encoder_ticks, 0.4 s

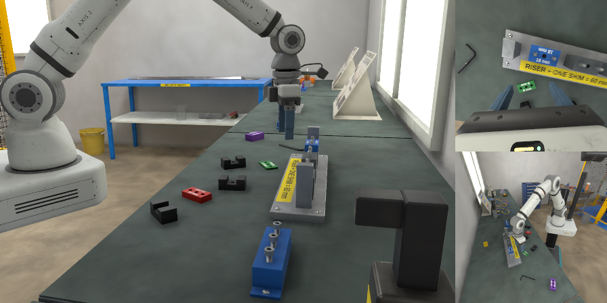R joints 31 37 90 0 53 7, 560 -307 100, -1 0 -100, -62 -79 1, 76. Torso joints 499. Base. Camera -192 -951 323, 63 73 -27, 75 -66 -2
2406,2468,3076,2044,2651,2127,76,499,0,0,2048

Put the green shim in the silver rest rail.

2377,2478,3185,2047,2535,2017,76,499,0,0,2048
